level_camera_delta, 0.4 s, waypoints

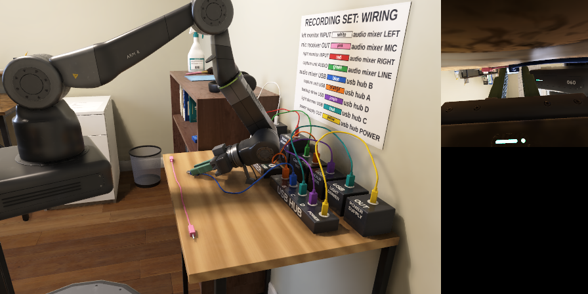R -70 375 848, -88 42 24, -27 0 -96, 23. Base. Camera 1153, 0 34 94, 100 0 0

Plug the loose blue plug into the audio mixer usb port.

R499495500498500498477 B500500500
